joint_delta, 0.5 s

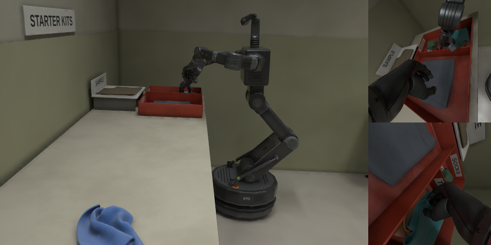R joints 85 22 -99 100 50 -92 67, 480 -102 58, -15 -42 -90, 98 7 -20, 18, tips 15 30 125, 21 63 126, 4 62 126, -13 62 122, -28 63 109. L joints 105 63 -94 118 93 -57 9, 437 183 222, 0 0 -100, -67 74 0, 22, tips 15 -28 124, 21 -66 125, 4 -65 125, -12 -66 122, -27 -68 109. Torso joints 283. Base. Camera 353 2419 602, 5 -96 -29, -100 -6 4

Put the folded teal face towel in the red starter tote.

R493507484541443491551482t500511500i500488499m500488499r500488500l500488500 Lt500500500i500500500m500499500r500500500l500500500
